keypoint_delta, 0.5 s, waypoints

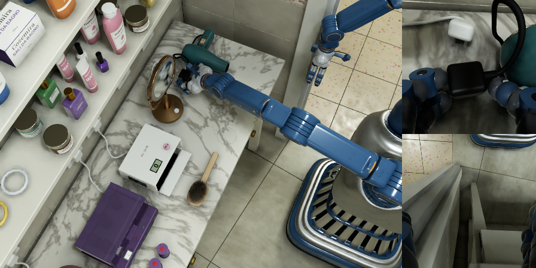R 392 1542 1003, 0 100 0, -43 0 -90, 115, tips 0 -72 116, 15 70 117, -15 70 117. L -97 1537 962, -58 59 56, 56 -22 80, 39, tips 0 31 116, 15 -31 118, -15 -31 118. Camera 1577, -3 90 43, 100 3 0

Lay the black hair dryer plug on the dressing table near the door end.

R500500500 L500500501492503487510496514t500485493i500512495m500513495
